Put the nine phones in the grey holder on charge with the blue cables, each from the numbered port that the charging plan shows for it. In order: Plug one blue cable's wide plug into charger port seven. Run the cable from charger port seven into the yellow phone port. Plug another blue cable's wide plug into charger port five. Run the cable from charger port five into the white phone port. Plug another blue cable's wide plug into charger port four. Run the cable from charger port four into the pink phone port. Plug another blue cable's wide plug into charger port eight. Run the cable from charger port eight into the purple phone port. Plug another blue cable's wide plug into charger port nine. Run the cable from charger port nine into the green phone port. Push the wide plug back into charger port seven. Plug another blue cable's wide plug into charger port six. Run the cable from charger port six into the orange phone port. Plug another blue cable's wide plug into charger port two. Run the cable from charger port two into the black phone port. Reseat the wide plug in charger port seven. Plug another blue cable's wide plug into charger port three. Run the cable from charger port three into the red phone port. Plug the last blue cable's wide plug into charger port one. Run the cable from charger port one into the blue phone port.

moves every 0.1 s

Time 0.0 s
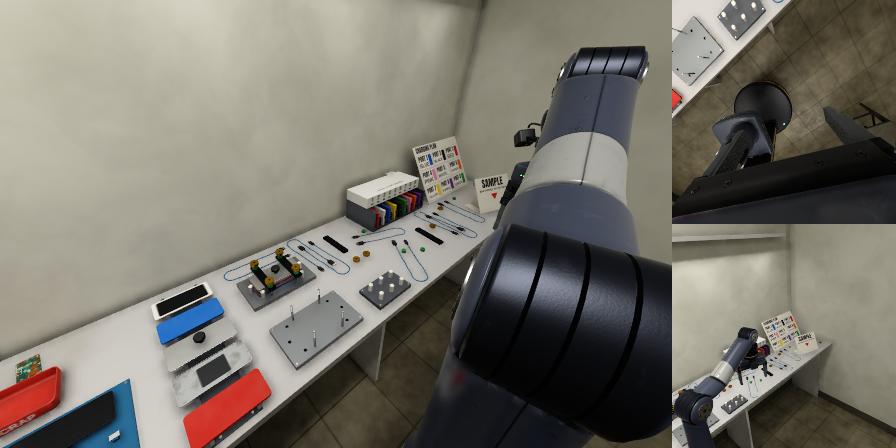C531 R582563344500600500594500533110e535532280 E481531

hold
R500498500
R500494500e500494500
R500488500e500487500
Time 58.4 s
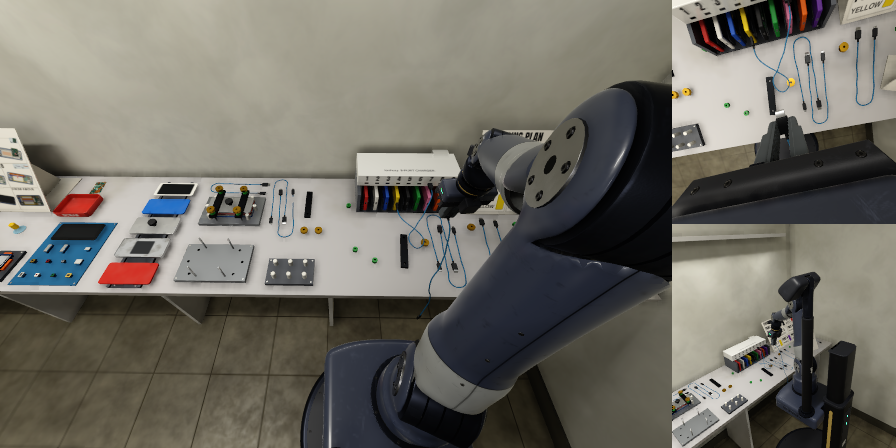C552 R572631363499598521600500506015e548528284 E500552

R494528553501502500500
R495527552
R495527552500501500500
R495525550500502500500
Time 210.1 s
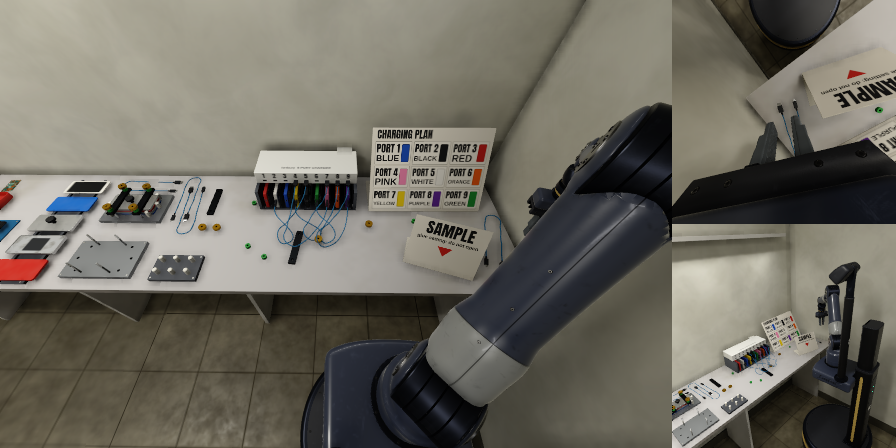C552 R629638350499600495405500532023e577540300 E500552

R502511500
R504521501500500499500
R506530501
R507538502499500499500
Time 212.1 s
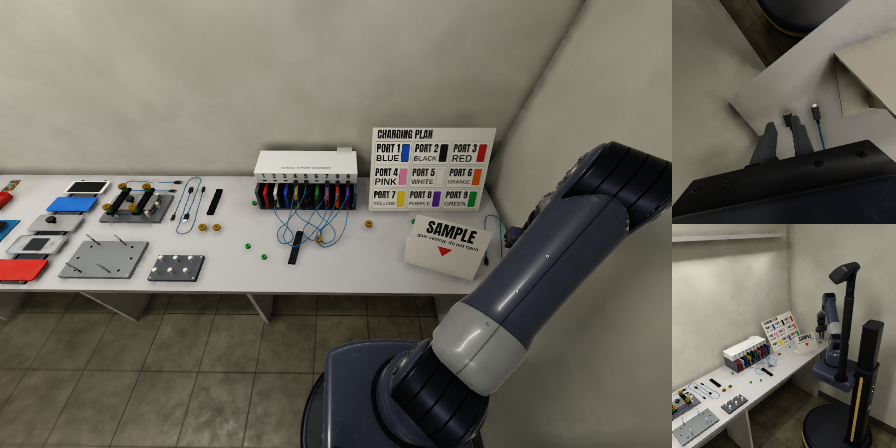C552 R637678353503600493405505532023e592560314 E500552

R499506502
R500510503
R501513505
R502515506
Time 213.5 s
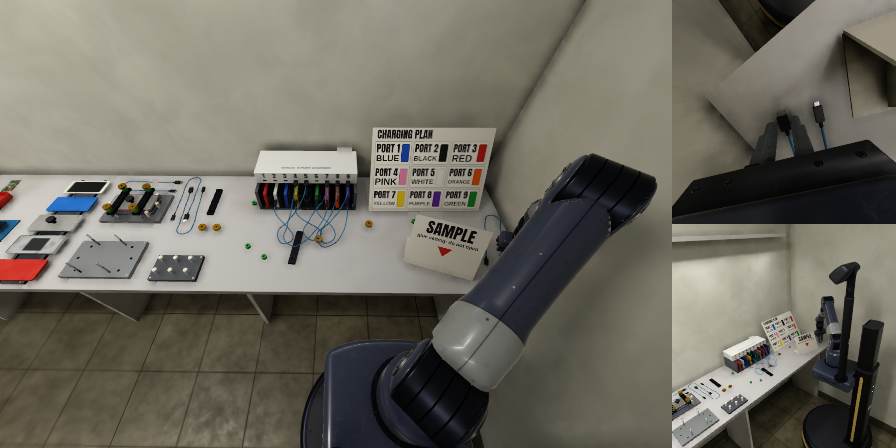C552 R638689357503600493405505532023e595568319 E500552

R501507500
R501506500
hold
R500501499
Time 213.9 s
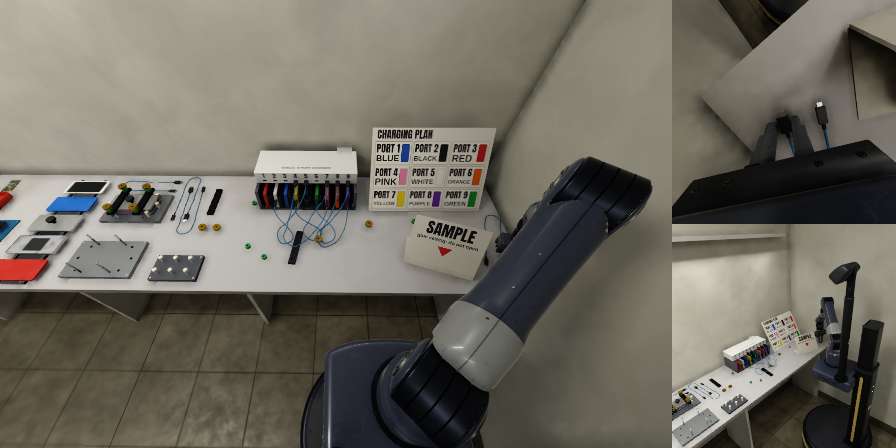C552 R639691357503600493405505532023e596570320 E500552

R500500499500500499477
hold
hold
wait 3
R499499499
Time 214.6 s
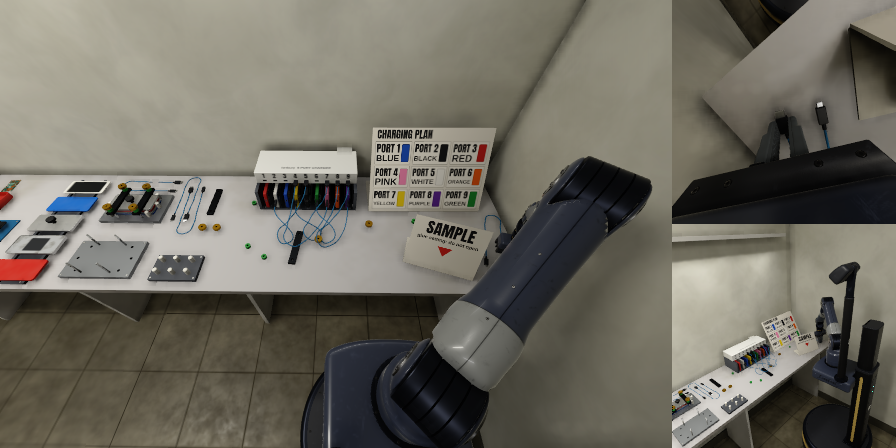C552 R639691357504600493405506532015e596570320 E500552

R499497499
R500494500
R500491500
R500489499
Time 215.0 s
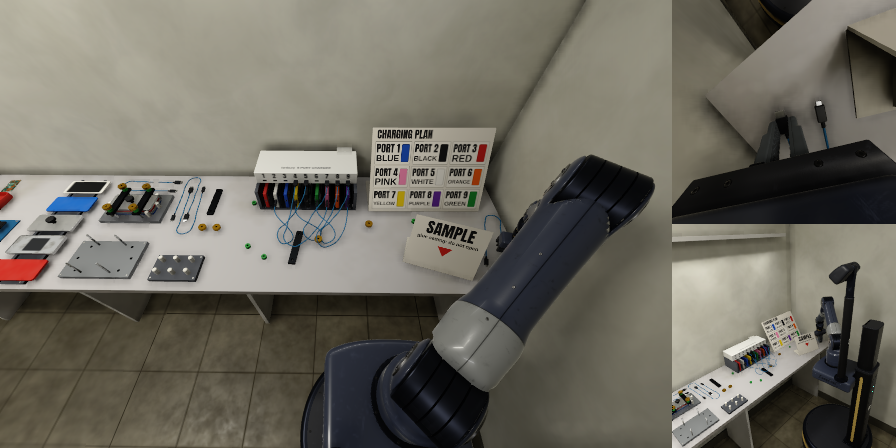C552 R639689357504600493405506532015e596569319 E500552

R499488499
R499485500
R499484501500498500500
R500484502500495500500
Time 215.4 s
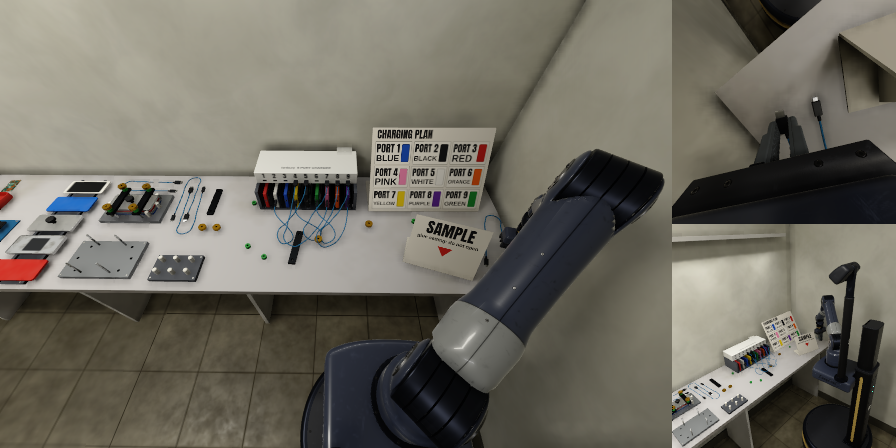C552 R639683357504600493405506531015e594565318 E500552

R500483504501492500500
R500481507501489500500
R499480508500486500500
R499478510500482500500
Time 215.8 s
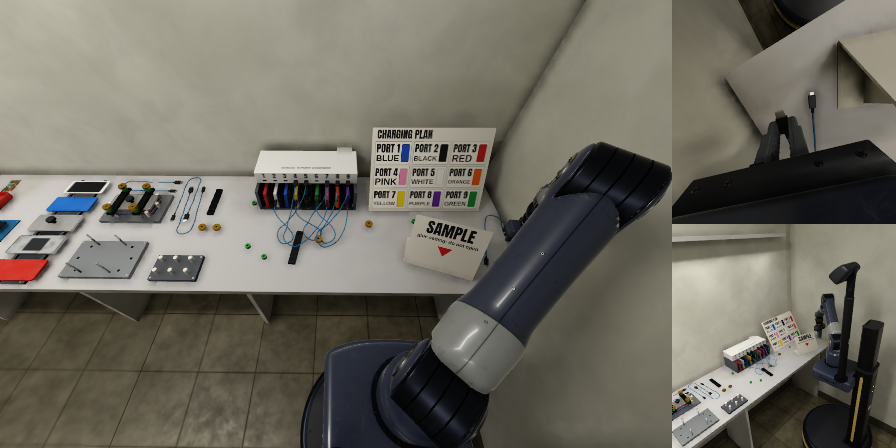C552 R639675360505600495401506515015e591562316 E500552

R500475512500479500500
R500472513500475501500
R499471515499471501500
R499469516498468500500
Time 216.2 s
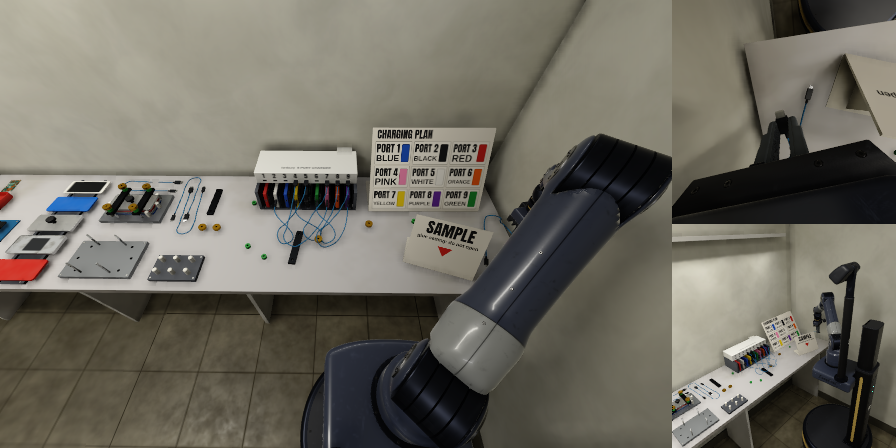C552 R639664366506600496403505477015e588558316 E500552

R499468515498464500500
R499468514498461500500
R499465514497458499500
R499462511496456498500
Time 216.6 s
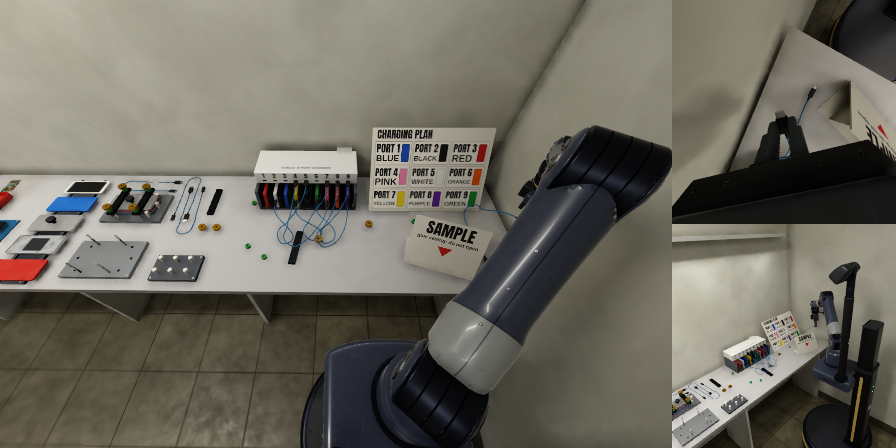C552 R639649373508600497433503426015e584555316 E500552

R498460508496456496500
R498457505497455495500
R498454502498454494500
R498453497499454493500
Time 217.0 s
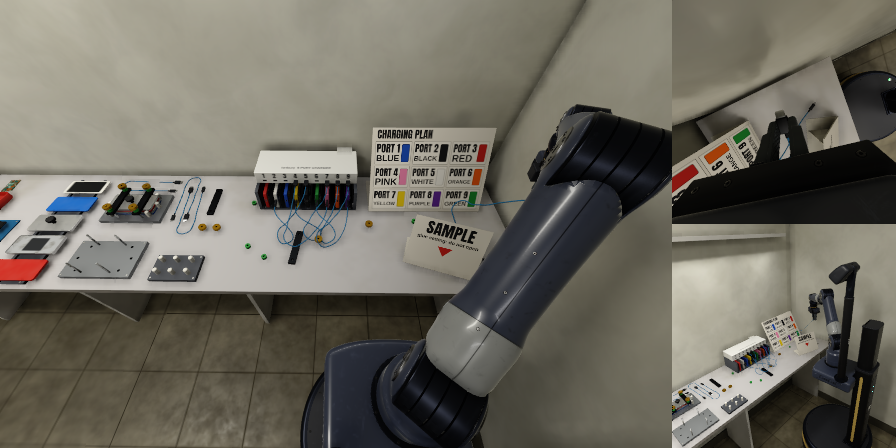C552 R638631376517599501494502400015e578548311 E500552

R497453493500455491500
R497454490501457491500
R498452487503456492500
R498452484504459493500
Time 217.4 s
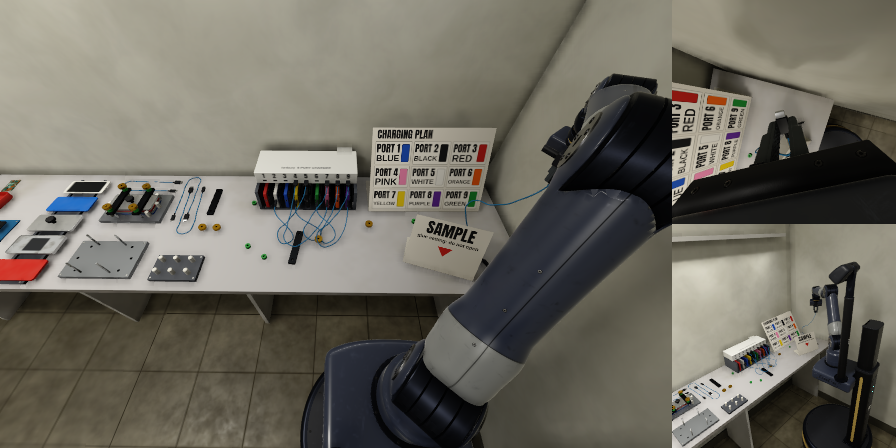C552 R637610372523596518559501419015e570537298 E500552

R498453482505463494500
R497452480506466495500
R497455478505469496500
R496459475504473498500
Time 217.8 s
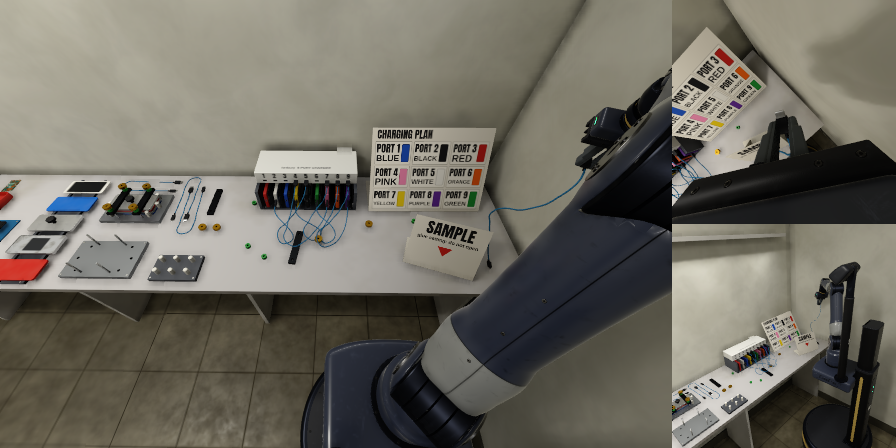C552 R636590364516592537591500459015e564531285 E500552

R494463471503476499500
R491468469501479499500
R487473468499482500500
R485476469498486500500
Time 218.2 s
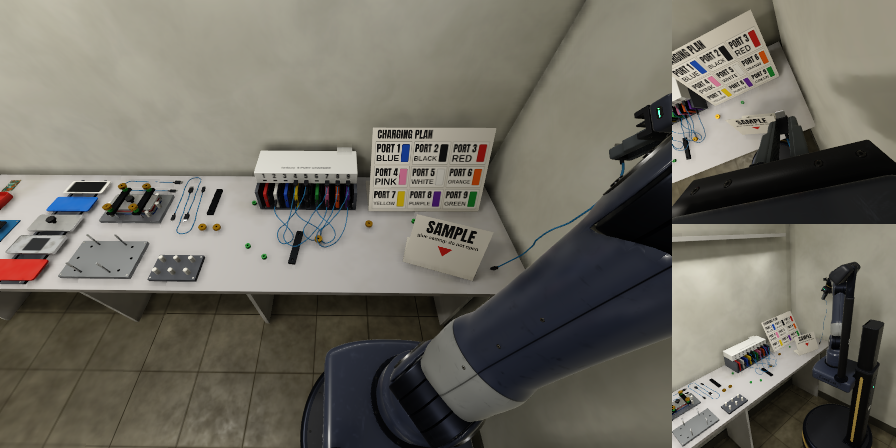C552 R632575351504590543600500490015e560528277 E500552

R484480471497489500500
R483483472496492501500
R483487472495495501500
R484492475495498500500
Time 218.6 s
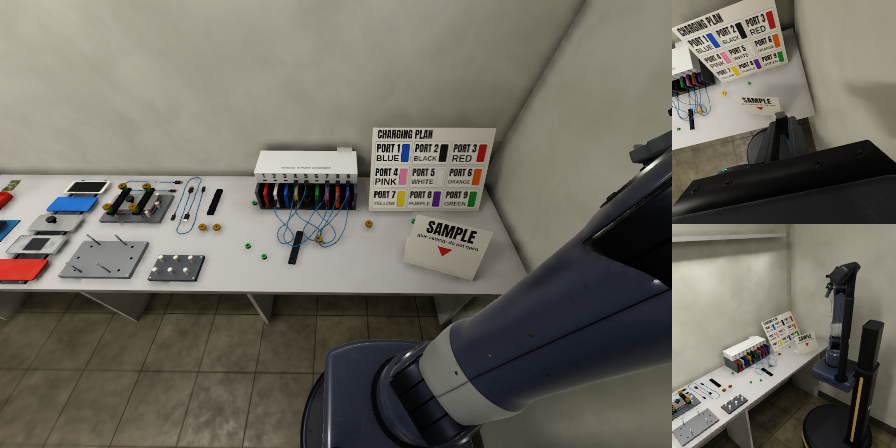C552 R625567338499592538600500503015e555527272 E500552

R484496477495499500500
R484500479495499500500
R484503481495499500500
R485504484495499500500
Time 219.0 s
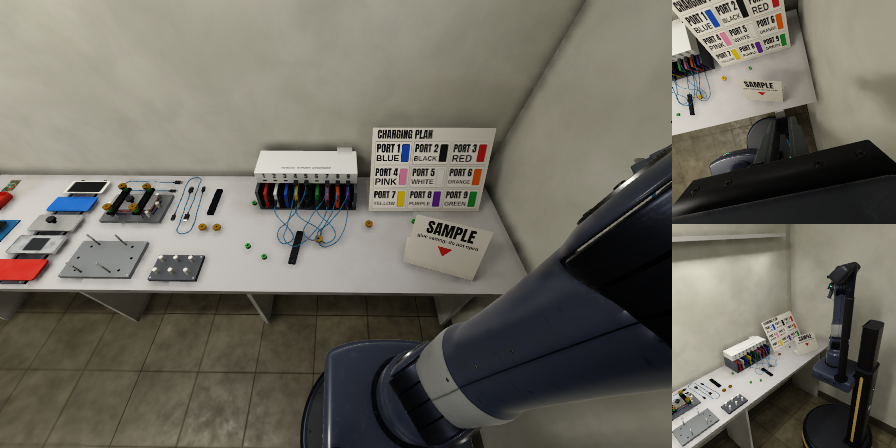C552 R619567329498595532600500504015e547525268 E500552

R487504489496499500500
R489503493
R491502496499499500500
R494500499
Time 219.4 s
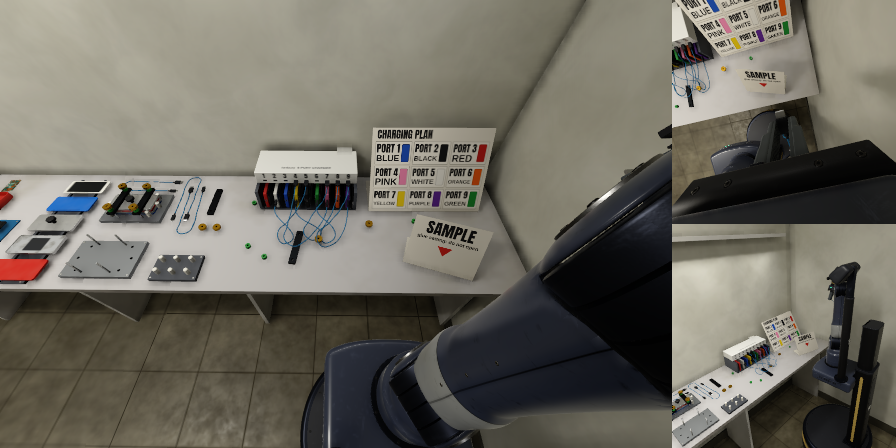C552 R614568325498596528600500506015e543525265 E500552

R498500500
hold
hold
hold
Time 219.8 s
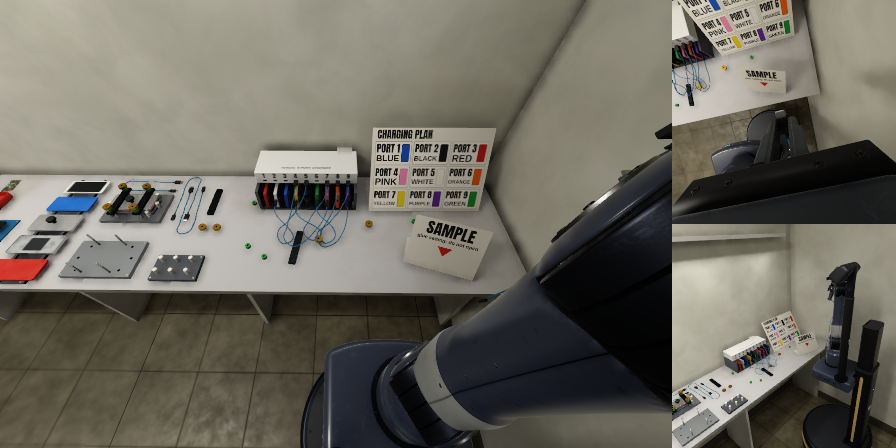C552 R613568325498596528600500506015e543525265 E500552

hold
hold
R501500501
hold
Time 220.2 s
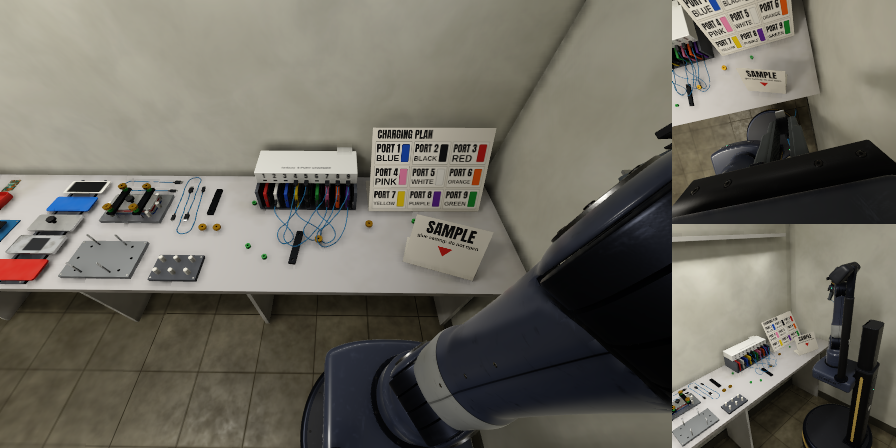C552 R613568325498596528600500506015e543525265 E500552

hold
hold
hold
B500501500
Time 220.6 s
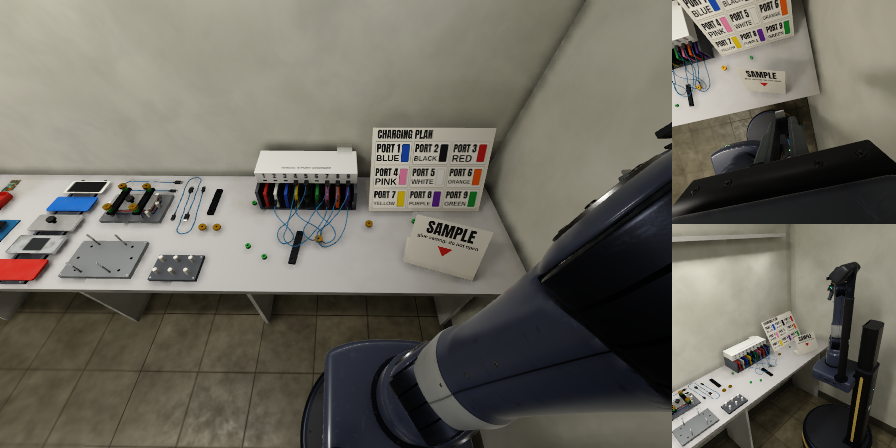C552 R613569325498596528600500506015e543525265 E500552

B500506500
B500514500
B500523500
B500531499
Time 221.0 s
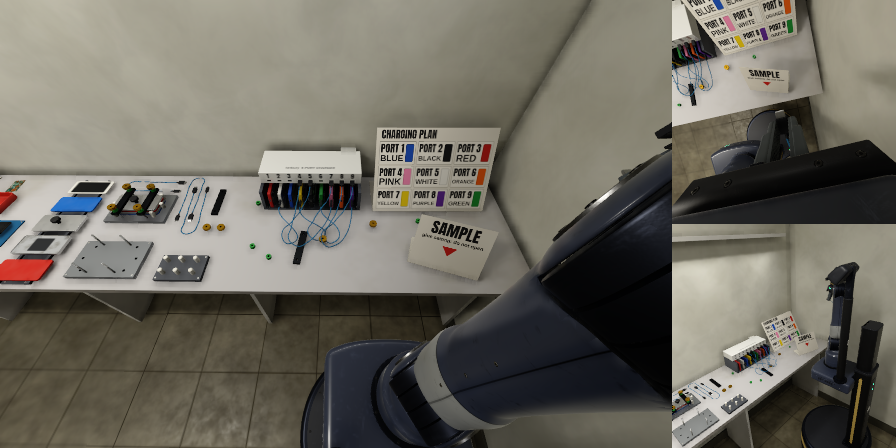C552 R613569325498596528600501506015e542525265 E500552

B500539499
B501546499
B501552499
B500558499
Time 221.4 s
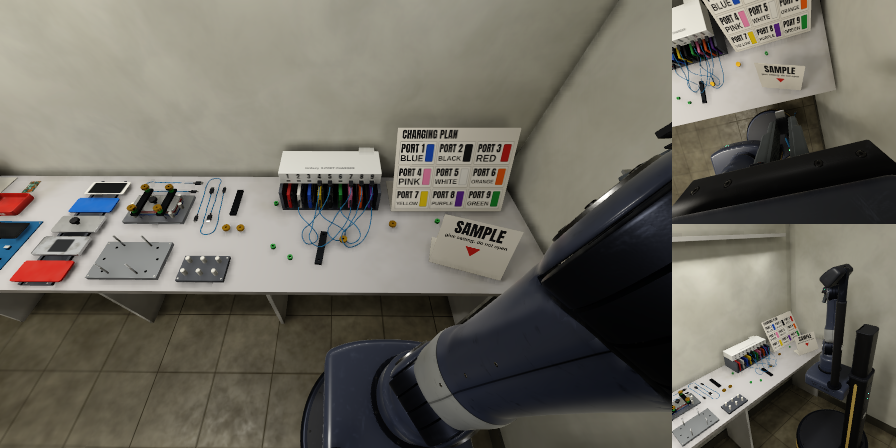C552 R613569325498596528600500506015e542525265 E500552

B500562499
B501565499
B501569499
B500568499
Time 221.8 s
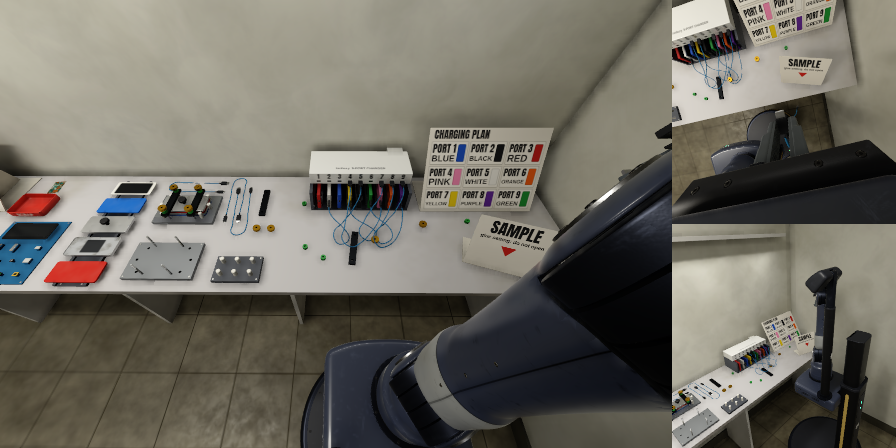C552 R613569325498596528600500506015e543525265 E500552

B500569499
B501569499
B501565499
B500561499
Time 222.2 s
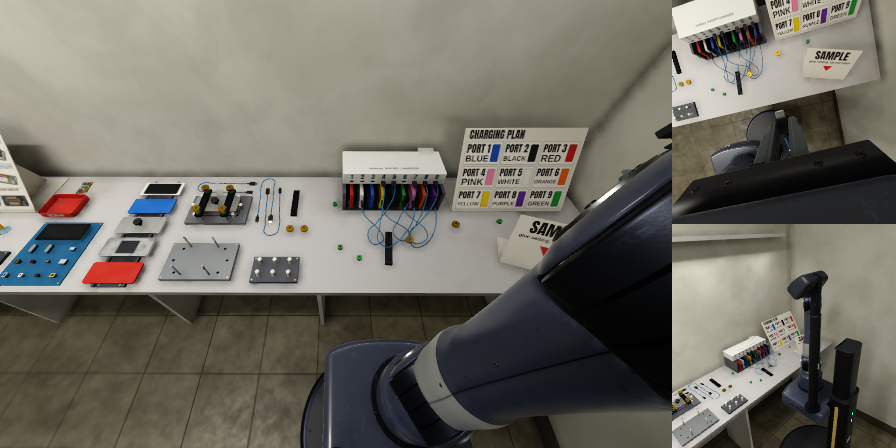C552 R613568325498596528600500506015e543525265 E500552

B500557499
B500552499
B501546499
B501538499
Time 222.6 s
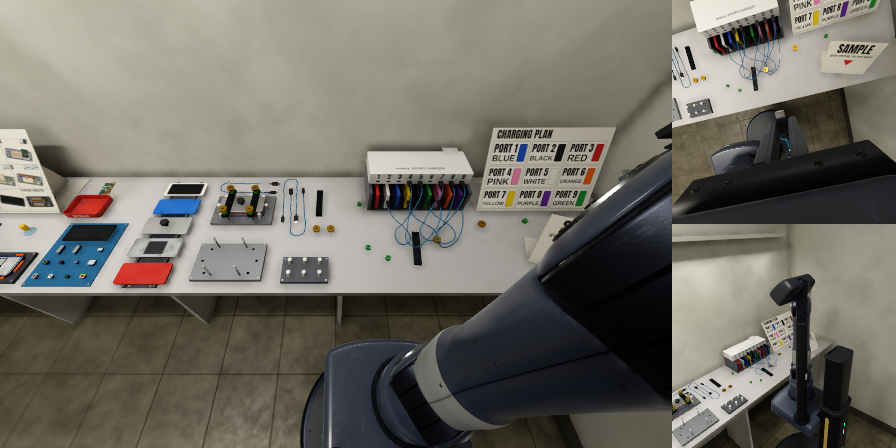C552 R613568325498596528600500506015e543525265 E500552

B500531500
B500523500
B500514500
hold
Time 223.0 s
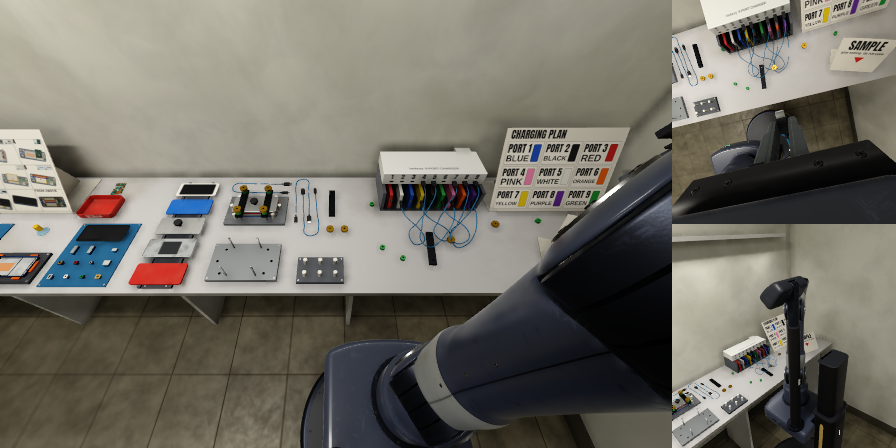C552 R613568325498596528600500506015e543525265 E500552

hold
hold
hold
hold
